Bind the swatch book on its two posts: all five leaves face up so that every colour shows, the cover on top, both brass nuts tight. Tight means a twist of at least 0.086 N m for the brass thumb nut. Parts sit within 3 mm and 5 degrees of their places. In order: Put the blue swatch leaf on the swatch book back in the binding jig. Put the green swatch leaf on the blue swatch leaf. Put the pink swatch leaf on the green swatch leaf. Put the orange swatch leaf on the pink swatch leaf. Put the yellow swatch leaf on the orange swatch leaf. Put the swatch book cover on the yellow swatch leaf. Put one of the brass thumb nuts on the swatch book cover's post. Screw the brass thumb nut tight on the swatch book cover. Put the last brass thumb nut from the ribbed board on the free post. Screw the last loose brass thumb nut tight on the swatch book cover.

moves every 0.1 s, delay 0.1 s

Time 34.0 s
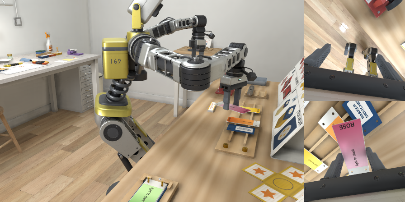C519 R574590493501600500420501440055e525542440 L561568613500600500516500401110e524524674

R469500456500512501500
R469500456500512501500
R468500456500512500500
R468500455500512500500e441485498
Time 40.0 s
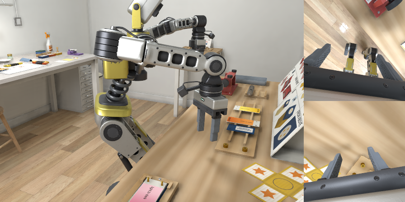C519 R545590441500600500470500596063e474523438 L561568613500600500516500401110e525524674

R534500540500516500500
R535500540500516500500
R535500541500516499500
R534501541500517499500
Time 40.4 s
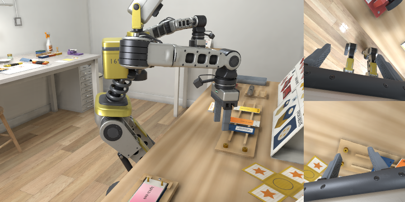C519 R561590459500600500494500600063e493529434 L561568613500600500516500401110e525524674

R534501541500517500500
R535500540501516500500
R535500540501516500500
R534501540500516500500
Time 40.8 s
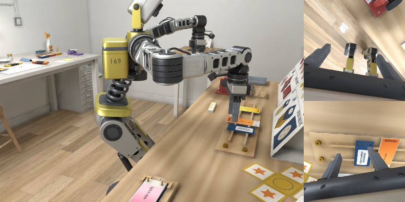C519 R576590477499600500519500598063e516541436 L561568613500600500516500401110e525524674

R533503540500516499500e550520521
R529507535500514499500
R524510527500512500500
R514514516500507500500
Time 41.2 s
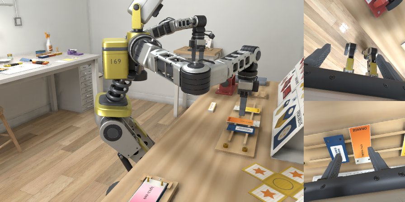C519 R588593492499600500540500592063e535548445 L561568613500600500516500401110e524524674

R506514507500503499500
R501509502
hold
hold
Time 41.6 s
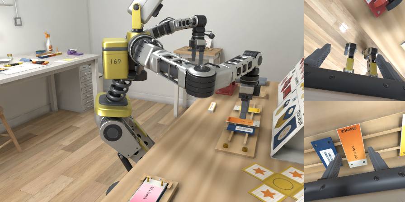C519 R590597494500600500542500591063e536550446 L561568613500600500516500401110e524524674

hold
R500507500
R499515500500499500500
R499516499
R500513499
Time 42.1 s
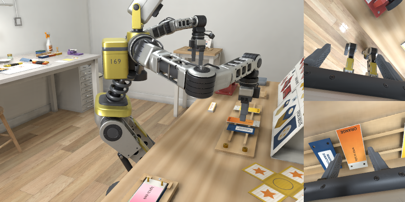C519 R590601494500600500541500591063e536551446 L561568613500600500516500401110e525524674

R500508500
hold
R500501500
R500500500500500500488
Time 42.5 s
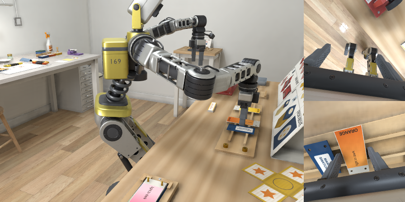C519 R590603494500600500541500591063e535552446 L561568613500600500516500401110e524524674

hold
hold
hold
R500499500
R500493500500500500494
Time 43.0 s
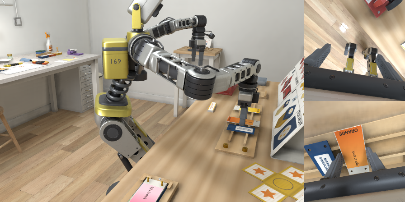C519 R590603494500600500541500591055e535552446 L561568613500600500516500401110e524524674

R500487500
R500484500
R500485500
R500491500
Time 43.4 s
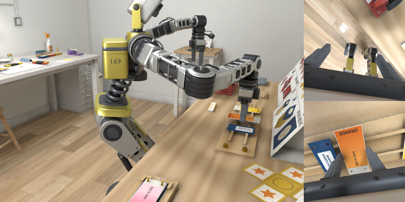C519 R590598494500600500541500591055e536550446 L561568613500600500516500401110e524524674

hold
hold
R494497492500498500500
R487493483500496500500
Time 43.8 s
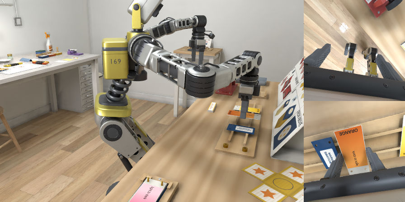C519 R589596493500600500541500591055e535549445 L561568613500600500516500401110e524524674

R479491475500492500500
R472490468500487501500
R468490462500485501500
R466491459500484500500
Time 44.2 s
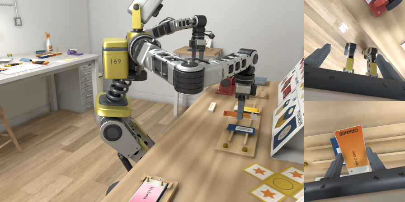C519 R579592481500600500527500596055e519542437 L561568613500600500516500401110e524524674

R464494459500483500500
R464496459500483500500
R465498458500483501500
R465499457500482501500e451477504
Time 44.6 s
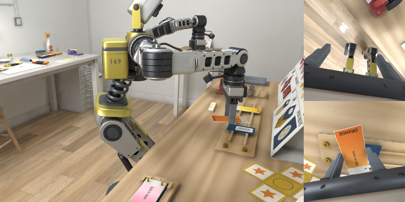C519 R564590463500600500502500600055e495529434 L561568613500600500516500401110e524524674

R464500458500482500500e451484507
R464500458500483500500
R464500458500483500500
R465500458499482500500
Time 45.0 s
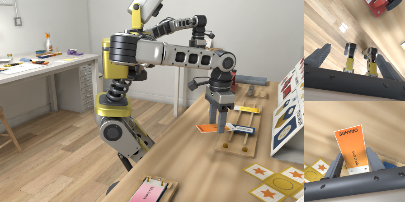C519 R548590444500600500476500597055e475522438 L561568613500600500516500401110e524524674

R465499458499482500500
R464500457500483501500
R464500457500483500500e476502511
R465500458500482500500e480505509
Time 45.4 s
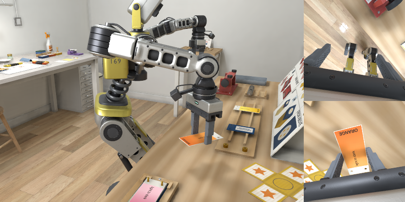C519 R532590425500600500451500587055e462521443 L561569613500600500516500401110e524524674

R465500458499482500500e484503508
R464500458499483501500e488504506
R464500458499483501500e492507503
R464500458500482500500
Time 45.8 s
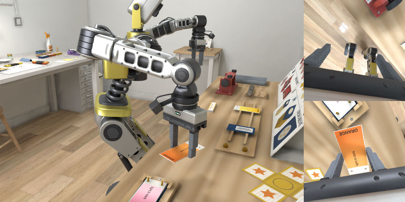C519 R516590407500600500430500572055e457523446 L561568613500600500516500401110e524524674

R465502458500482500500
R466506460499483500500
R471512466499485501500
R478517473499487501500
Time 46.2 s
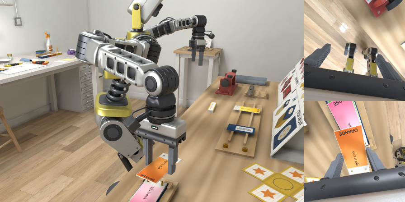C519 R501592389500600500414500552055e458527445 L561568613500600500516500401110e524524674

R489519484500491500500
R497517494500496500500
R500511499
R500505501
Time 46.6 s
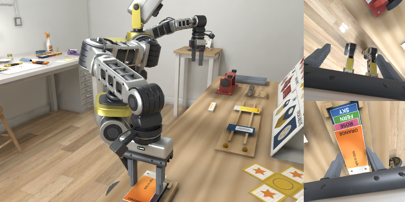C519 R497599383500600500409500542055e459531443 L561568613500600500516500401110e524524674

hold
hold
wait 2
R500501500
R500503500
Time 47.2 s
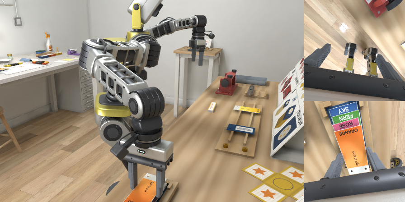C519 R497600383500600500409500542055e459531443 L561568613500600500516500401110e524524674

R501504500
R500504500
R500504500
R500503500
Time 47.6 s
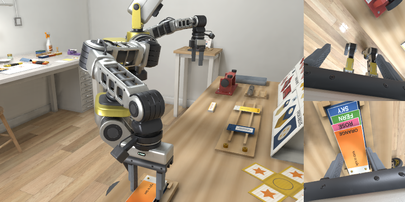C519 R497602383500600500409500542055e460532443 L561568613500600500516500401110e524524674

R500502500500500500514
R500501500500500500508
hold
hold
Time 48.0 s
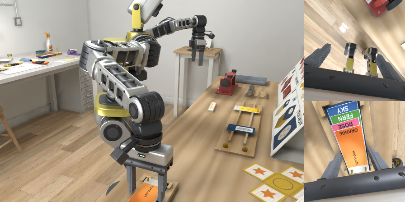C519 R497602383500600500409500542063e460532443 L561568613500600500516500401110e524524674

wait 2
R500490500500499500500e498500501
R502480502500497500500
R509475512500494500500
R517476523500491500500
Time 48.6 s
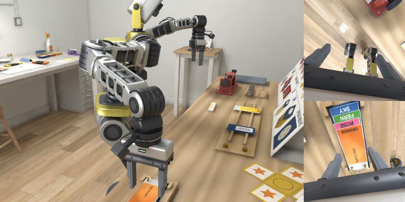C519 R498597384500600500408500539063e458529444 L561568613500600500516500401110e525524674

R525482533500489500500
R530489539500487500500
R532495542500487500500e497496503
R532499543501487500500
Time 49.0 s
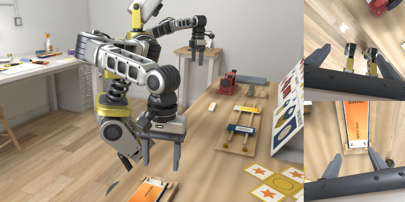C519 R509590399500600499403500522063e455525447 L561569613500600500516500401110e525524674

R532500543501487500500
R532500542500487500500
R533500542500487499500
R533501543501487499500e514504491
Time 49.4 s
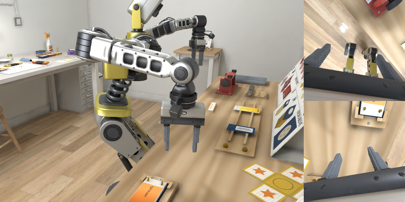C519 R523590418499600499400499503063e458523445 L561568613500600500516500401110e525524674

R532501543501487500500e517505489
R532500543501487500500e522504488
R532500543501487500500e526504487
R532500542500487500500e531506486
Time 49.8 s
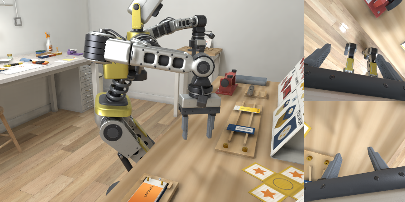C519 R537590437500600500401500483063e467525440 L561569613500600500516500401110e525524674

R532500542500487500500
R532500542501487500500
R532500542501487500500
R532500543500487499500
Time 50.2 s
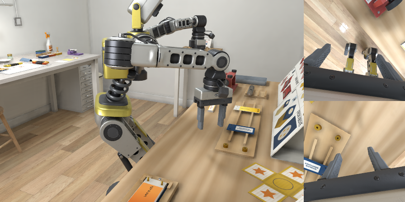C519 R551590456499600500407499464063e485529434 L561568613500600500516500401110e525524674

R532500543500487499500
R532500542500487500500
R533500542500487500500
R532501543501487500500
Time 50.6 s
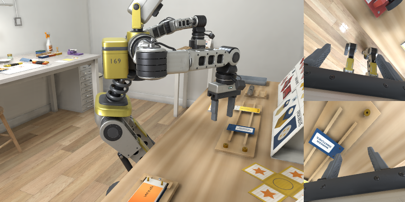C519 R565590475500600499416499446063e509537434 L561568613500600500516500401110e524524674

R532501543501487500500
R532500542500487500500
R532500542500487499500
R532500543500487499500e547508528
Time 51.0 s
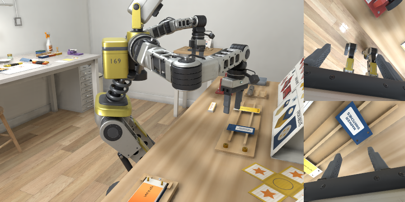C519 R579590493499600500428499430063e533546444 L561568613500600500516500401110e525524674

R532500543500487500500e545506533
R533499542500487499500
R531502542500487500500
R531504541500487500500
